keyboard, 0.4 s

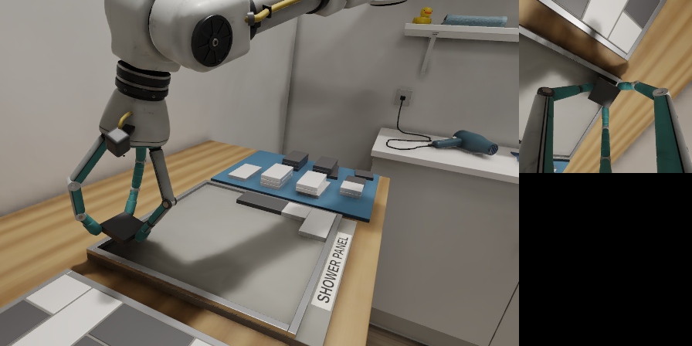R -182 251 403, -22 97 9, -89 -24 39, 54, tips 0 -33 199, 29 17 199, -29 17 199. Base. Camera 303, 3 36 93, 100 -8 0

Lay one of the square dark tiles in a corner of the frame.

> f7 s1 j1 x15
